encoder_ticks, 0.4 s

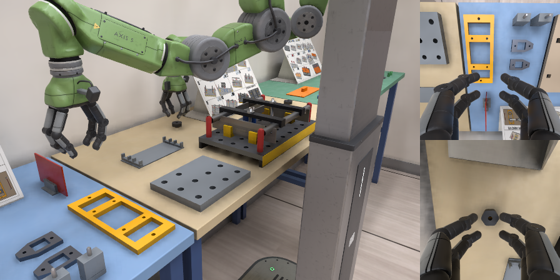R joints -25 12 49 28 145 109 -19, 538 15 919, -1 0 -100, -99 -15 1, 37, tips 18 -29 147, 18 25 146, -18 25 146, -18 -25 146. L joints 66 -11 71 55 63 -152 -94, 254 587 1047, 0 0 -100, 1 100 0, 36, tips 18 26 146, 18 -26 146, -18 -26 146, -18 26 146. Torso joints 840. Base. Camera -370 920 1322, 58 -72 -38, -78 -63 -1
1766,2185,2606,2367,3698,3289,1833,37,18,-29,147,18,25,146,-18,25,146,-18,-25,146,2801,1921,2855,2669,2770,321,983,36,18,26,146,18,-26,146,-18,-26,146,-18,26,146,840,0,0,2048

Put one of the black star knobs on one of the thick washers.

1764,2195,2565,2373,3719,3241,1859,36,18,-26,146,18,25,146,-18,25,146,-18,-25,146,2801,1922,2854,2668,2770,321,983,36,18,25,146,18,-26,146,-18,-25,146,-18,25,146,840,0,0,2048
